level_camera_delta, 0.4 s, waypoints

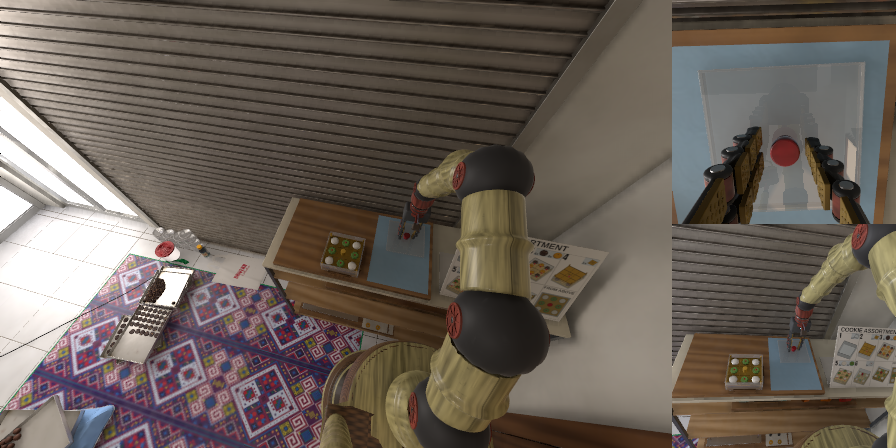R 294 885 551, 0 100 -1, 97 0 -22, 41. Base. Camera 945, -1 83 56, 100 1 0

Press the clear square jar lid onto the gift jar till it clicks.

R500507499500500500500 B500500500
